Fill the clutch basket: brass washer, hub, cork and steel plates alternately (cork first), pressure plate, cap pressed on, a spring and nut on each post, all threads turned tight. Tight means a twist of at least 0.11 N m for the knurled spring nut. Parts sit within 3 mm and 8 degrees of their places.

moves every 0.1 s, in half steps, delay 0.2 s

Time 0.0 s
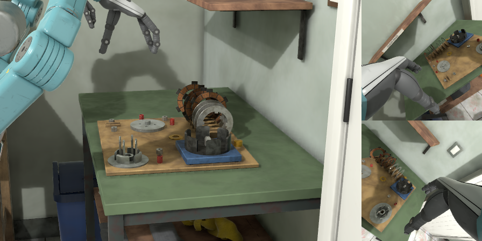C517 R469559594500600500597500524096t515488623i521606624m504606625e433555531 L420559685500600500403500476096t515512623i521394624m504394625e375554734

hold
R499512506500494500500 L510506497500506500500
R497530516500484500500 L524512494500514500500
R500546524500476500500 L538520493500522500500
R499556530500470500500 L547526492500528500500
R497562534500466500500 L551528490500530500500
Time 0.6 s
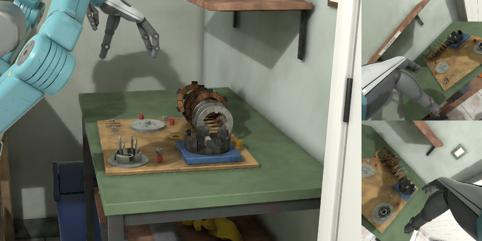C517 R468564596500600500595500532096t515488623i521606624m504606625e434557530 L423561684500600500401500483096t515512623i521394624m504394625e377555734

R497564534500464502500 L551528490498530500500
R497564534502466502500e517534491 L542524493500524500500
R497564534502466500500 L528516496500516498500
R496552526500472500500 L514508497500510498500
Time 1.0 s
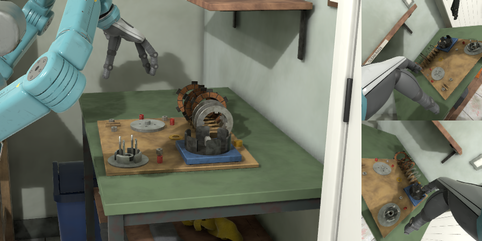C517 R468577604500600500584500554096t515488623i521606624m504606625e439564528 L434567682499600500400499505096t515512623i521394624m504394625e383561736

R500534518500480500500
R499518510
R498506504500496500500
hold
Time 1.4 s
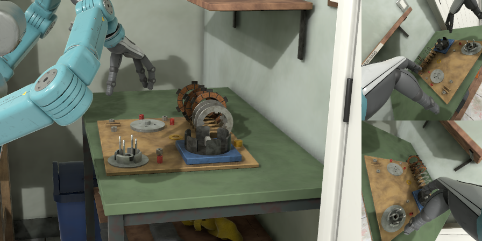C517 R467587609500600500573500569096t515488623i521606624m504606625e442570527 L437569681500600500401500511096t515512623i521394624m504394625e385563736

hold
hold
B505501504
B517503515
R504502502 B532506529
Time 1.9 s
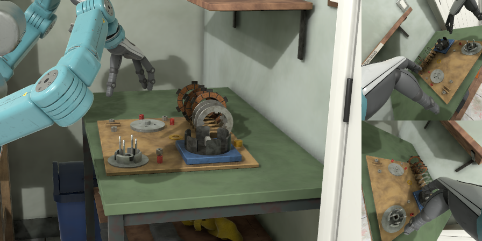C517 R467587609500600500572500570096t515488623i521606624m504606625e442571527 L437569681500600500401500511096t515512623i521394624m504394625e385563736

B545508540
B551510546
B550510545
B544508539
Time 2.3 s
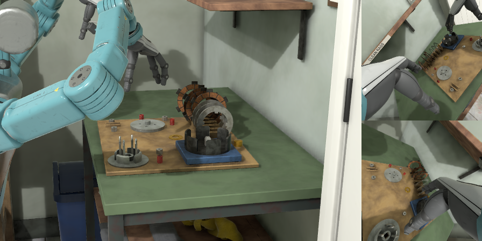C517 R479587626500600500566500575096t515488623i521606624m504606625e460571542 L442568695500600500400500503096t515512623i521394624m504394625e386563746

B532506529
B516503515
hold
R496498494502500500500
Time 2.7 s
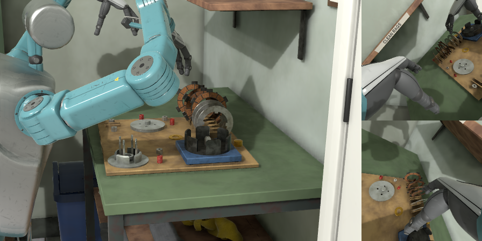C517 R494587653500600499557500582096t515488623i521606624m504606625e486571567 L450569718500600500400500491096t515512623i521394624m504394625e387563761

hold
L502502502
hold
hold
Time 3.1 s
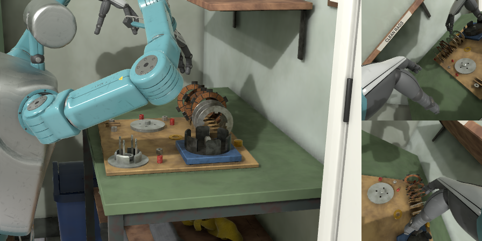C517 R494587654500600500556500583096t515488623i521606624m504606625e486571568 L449568718500600500400500490096t515512623i521394624m504394625e387563761

L500502500
R500502500
Re498494496 Le494494502
R502502500e496488494 L502502500e490490503
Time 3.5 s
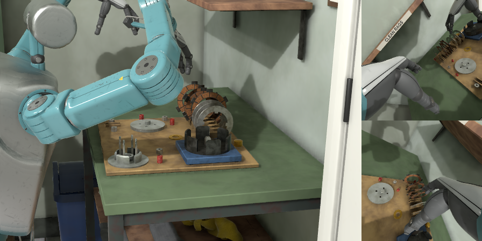C517 R494587654500600500556500583096t515488623i521606624m504606625e486571568 L449569718500600500400500490096t515512623i521394624m504394625e387563761

R500502500e493484491 L500502500e486486503
Re493484491 Le486486503
Re491480491 Le484482503
Re489476489 Le482480503
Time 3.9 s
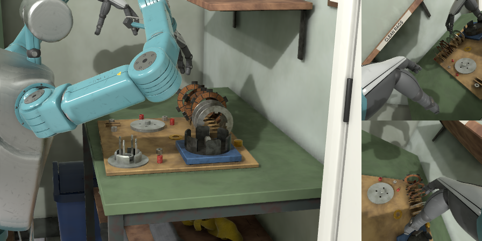C517 R494587654500600500556500583096t515488623i521606624m504606625e486569567 L449569718500600500400500490096t515512623i521394624m504394625e385561762

Re489474489 Le480476502
Re489476491 Le482478502
Re491478493 L500500500e484478501
R500500500e491478493 Le486480501
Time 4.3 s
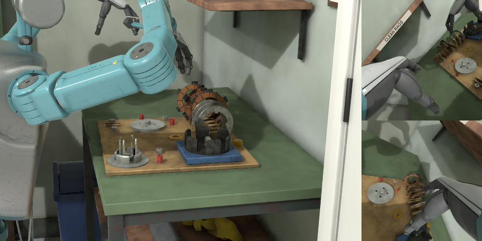C517 R494587654500600500556500583096t515488623i521606624m504606625e483564565 L449569718500600500400500490096t515512623i521394624m504394625e382557762

R500498500e491480493 Le486482501
Re494484495 L500500500e488484499
R500498500e496488496 Le492488499
Re498490498 L500496500
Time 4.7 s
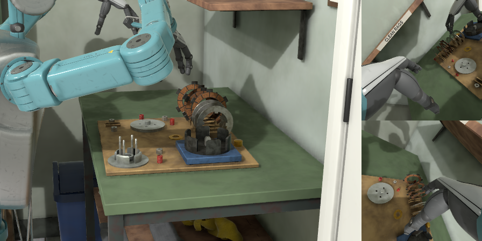C517 R494587654500600500556500583096t515488623i521606624m504606625e481559563 L449569718500600500400500490096t515512623i521394624m504394625e378552763

hold
hold
hold
L500500500
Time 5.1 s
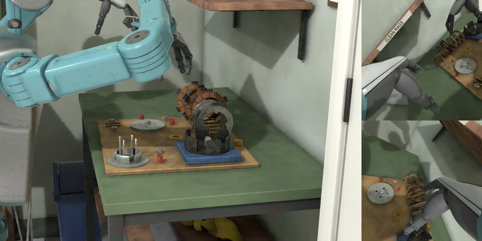C517 R494587654500600500556500583096t515488623i521606624m504606625e481557563 L449568718500600500400500490096t515512623i521394624m504394625e377550762

hold
hold
Ri499500500m500490500
Ri497500500m500466493
Ri495500500m501445471
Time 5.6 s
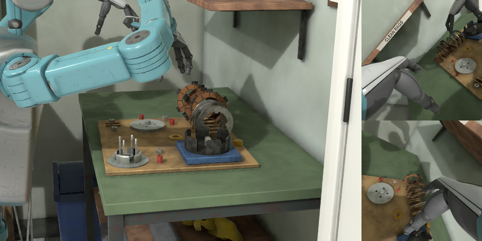C517 R494587654500600500556500583096t515488623i521606624m504606625e481557563 L449569718500600500400500490096t515512623i521394624m504394625e377550763

Ri495500500m502451457
Rm502473462
hold
Rm500497492
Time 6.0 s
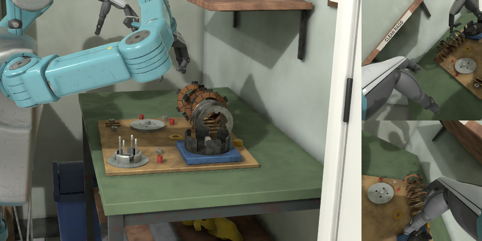C517 R494587654500600500556500583075t515488623i517605624m505551599e481557563 L449569718500600500400500490096t515512623i521394624m504394625e377550763

Rm500500495
Rm500501496
R500504500t500503501i500492502 L504500498
R502522500500494500500t500508502i500486502m500500499 L517504483500506498500
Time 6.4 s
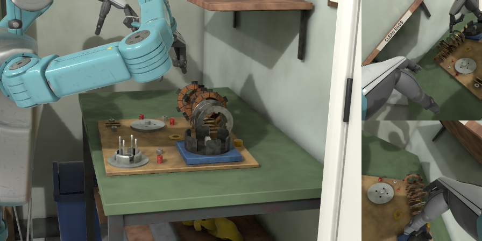C517 R494587654500600500556500583072t515488623i515605624m506543577e481557563 L449569718500600500400500490096t515512623i521394624m504394625e377550763

R504546500500488500500t500511501i500484497 L533510465499512494500
R506568499500482500500t500512501i500488494 L552518453497518492500
R506580501500480500500t500509498i500490487 L564524446497522490500
R506586501500478500500t500509493i500493489 L570530446497524490500
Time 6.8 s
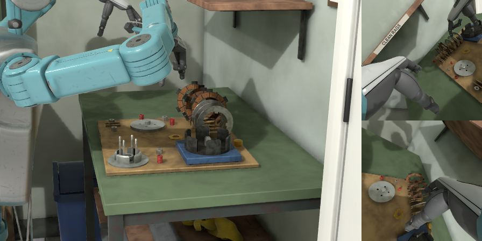C517 R494592654500600500553500585057t515495625i515591625m506544575e481560562 L453570714502600500400502495096t515512623i521394624m504394625e380550762

R506588501500478500500t500511486e503540490 L574532448497526490500
R506588501500480500500t501511487i500500499e501536490 L574534452497526488500
R504584500500480500500t500509499i501493497m500500498 L574536454499524488500
R502562500500486500500t499497502i500499497m501500500 L574536454499524488500
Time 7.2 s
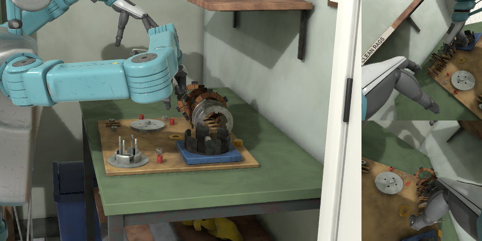C517 R496610654500600500538500592038t516509618i515580612m506544574e482570559 L468576703508600497401509512096t515512623i521394624m504394625e393554758

R502536500500492500500t499500496i500500498m500500501 L574536454497524488500
R502514502t500507495i501496500m500500499 L574536454497524488500e552528470
R500504500t499499497i500501499m499500500 L574536454497524490500e551528466
Rt500499500i500499499 L575538456497524490500e551532462
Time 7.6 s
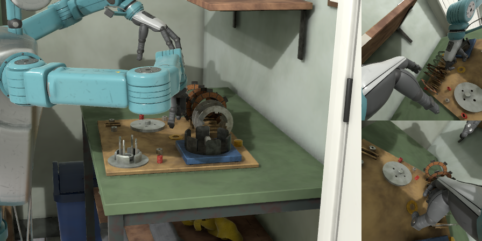C517 R496623654500600500529500596031t516514615i516577609m506544574e482576559 L482582694514599494405515528096t515512623i521394624m504394625e404560753

Rt501498496i500503498m500500501 L573536458497522488500
Rt501500496 L552526470499516490500
L531516483499510494500
L513506493
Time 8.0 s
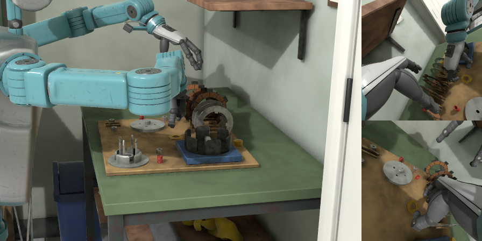C517 R497624654500600500528500596030t516515610i516577608m506543574e482576559 L500591682521597488414524546096t515512623i521394624m504394625e416566744

L504500498
hold
hold
hold
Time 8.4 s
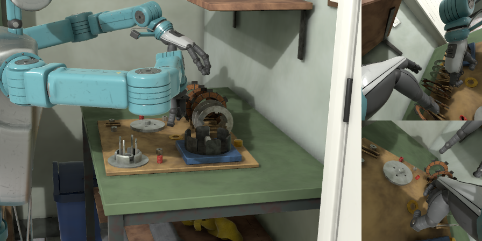C517 R496624654500600500528500596030t516516607i516578607m506544574e482576559 L505593680523597487417526549096t515512623i521394624m504394625e418569741

R500520500
R502540500502498500500
R502544500
R502536500
R500526500
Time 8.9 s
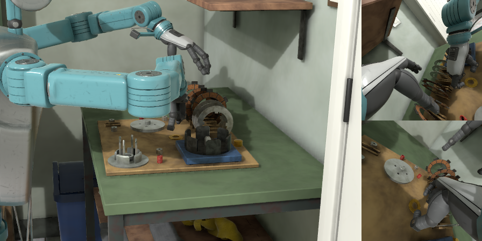C517 R497629654500600500527500596030t516516607i516578607m506544574e482578559 L505593680523597487417526549096t515512623i521394624m504394625e418569741

R500516500
R500508500
hold
hold
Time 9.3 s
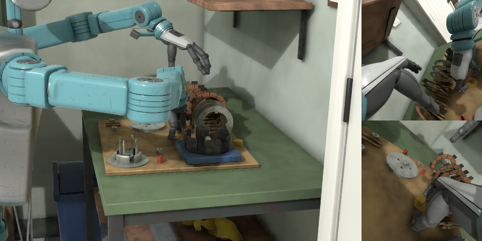C517 R497635654500600501527499596030t516516607i516578607m506544574e482581559 L505593680523597487417526549096t515512623i521394624m504394625e418569741

hold
R500500500
R500502500
hold
R500502500
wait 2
Rt500505499i500495500
hold
Ri500495500
Rt501503500i501495500
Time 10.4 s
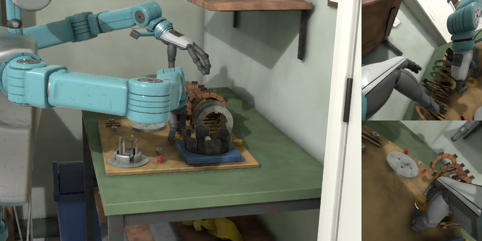C517 R497635654500600500527500596029t516517607i516577607m506544574e482581559 L505593680523597487417526549096t515512623i521394624m504394625e418569741

Rt501503500i501495500
Ri501495500
Rt500499500i500499500
Rt500501499i500498499m500500498
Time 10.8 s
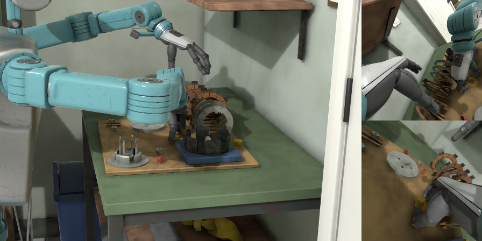C517 R497635654500600501527499596021t517521606i517571607m506544574e482581559 L505593680523597487417526549096t515512623i521394624m504394625e418569741

Rt500504498i500496498m500500497
Rt500505499m500500497
Ri500496499m500500497
Rt500502500i500497500m500500497
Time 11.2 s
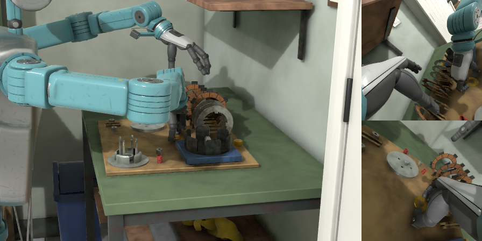C517 R497635654500600501527499596021t517521606i517570607m506544573e482581559 L505593680523597487417526549096t515512623i521394624m504394625e418569741

Rm500500497
Rm500500497
R500498500t500502499i501496499m500500497
R500492500t500503499m500500497
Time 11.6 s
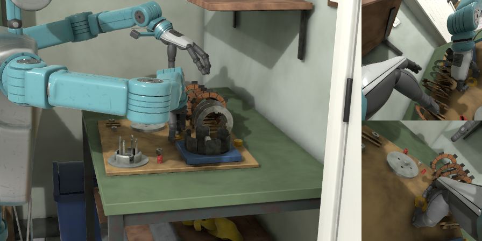C517 R497635654500600501527499596020t517522607i517570608m506544569e482581559 L505593680523597487417526549096t515512623i521394624m504394625e418569741

R500482496t500502499
R499476488500502500500t500501499i500497499m500501499
R501466470e490478475
R510454449500504500500m500500501
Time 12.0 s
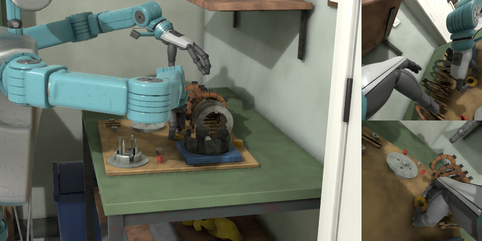C517 R497633654500600501527499596020t517522607i517570608m506544565e482581558 L505593680523597487417526549096t515512623i521394624m504394625e418569741

R523444434500504500500
R536440427500504500500
R548444426498506500500m500500501
R556450429498506500500t500502499i501496499
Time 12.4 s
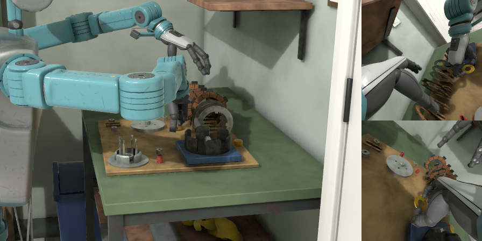C517 R499624644500600501529499596020t517522607i517570608m506544566e478576550 L505593680523597487417526549096t515512623i521394624m504394625e418569742

R560466431500504500500t500501499i501497499
R565488432500504500500
R554508447500506500500e487500483
R530522471t499502499i500496498m500500499
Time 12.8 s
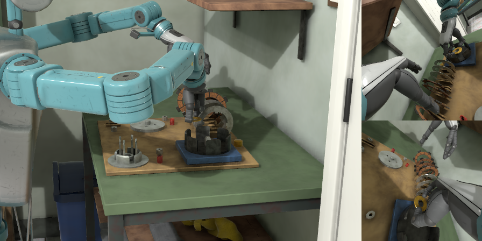C517 R510614628501600501533499594020t517522607i517570608m506544567e473575541 L505593680523597487417526549096t515512623i521394624m504394625e418569742

R511522489498502500500i500497499
Rt499501499
hold
Rm500500501
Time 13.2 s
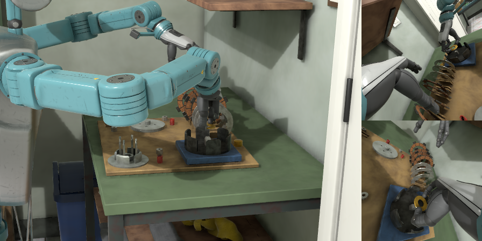C517 R518616621500600501535499594020t517522606i517570608m506544566e471576539 L505593680523597487417526549096t515512623i521394624m504394625e418569741

hold
hold
R500508500502500502500
R500516500506500503500
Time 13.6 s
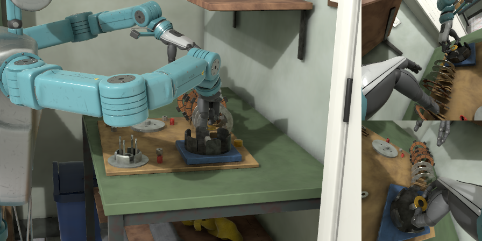C517 R518617621500600500535500593020t516522606i517570608m506544567e471576539 L505593680523597487417526549096t515512623i521394624m504394625e418569741

R500522498506500505500
R500520500504500504500
R498520500502500502500
R498522500
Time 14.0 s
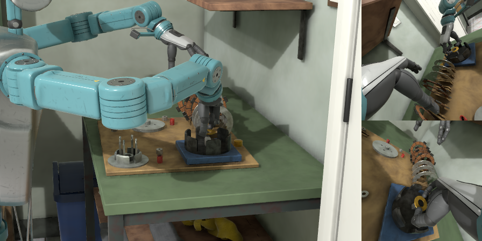C517 R518620621497600504535498593020t516522606i517570608m506544567e470577538 L505593680523597487417526549096t515512623i521394624m504394625e418569741

R500526500
R500530500
R500524500
R500514500
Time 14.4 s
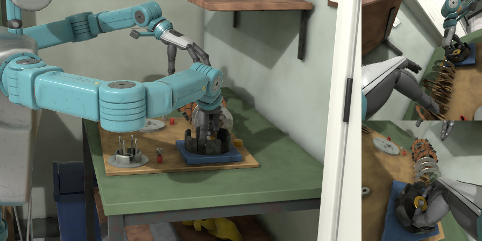C517 R518625621497600504535497593020t516522606i517570608m506544567e470579538 L505593680523597487417526549096t515512623i521394624m504394625e418569741

R500506500
hold
R500500500
hold
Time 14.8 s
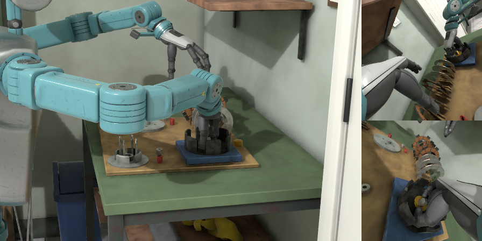C517 R518629621497600504535497593020t516522606i517570608m506544567e470580538 L505593680523597487417526549096t515512623i521394624m504394625e418569741

Rt500501500
Rt500501500i500499500
Rt500499500i500501500
Rt500498500i500502500
Rt500497500i500503500
Rt500499500m500500503
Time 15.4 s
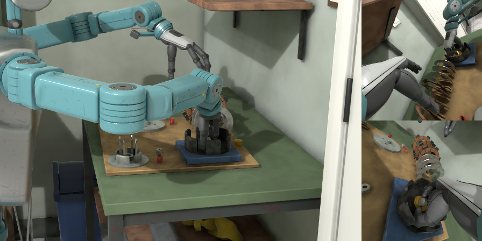C517 R518629621497600504535497593021t516522606i517571608m506544567e470580538 L505593680523597487417526549096t515512623i521394624m504394625e418569741

R500498500m500499505
R500480500m500500505
R500460500m500499504
R500448500m500500503
R500448500
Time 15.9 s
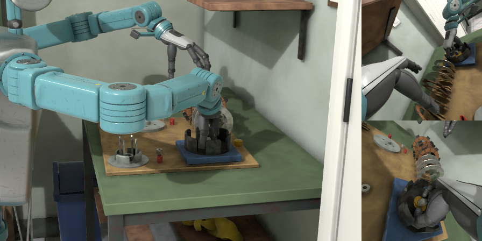C517 R518627621497600504535497593023t516520606i517573608m506543571e470579538 L505593680523597487417526549096t515512623i521394624m504394625e418569741

R500456500
R500468500
R500482500
hold
